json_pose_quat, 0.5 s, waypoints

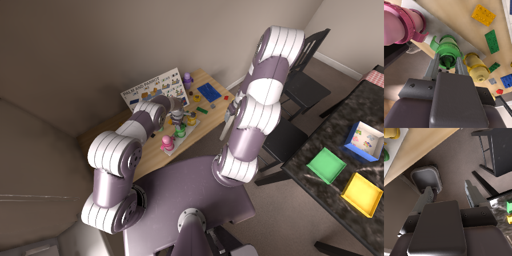R 333 -387 249, 0 0 -100, 0 -100 0, 80. L 443 -88 139, -1 0 -100, 83 -56 -1, 41. Base. Camera 2 -23 937, 44 -15 -89, -32 -95 0
{"right": {"position": [0.333, -0.387, 0.249], "rotation": [0.000, 1.000, 0.000, 0.002], "gripper": 0.080}, "left": {"position": [0.443, -0.088, 0.139], "rotation": [0.002, -0.882, -0.472, 0.007], "gripper": 0.041}, "base": [0.000, 0.000, 0.000]}

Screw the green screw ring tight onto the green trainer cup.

{"right": {"position": [0.332, -0.387, 0.249], "rotation": [0.001, 1.000, 0.000, 0.002]}, "left": {"position": [0.441, -0.087, 0.124], "rotation": [-0.002, -0.999, 0.031, 0.009], "gripper": 0.031}}
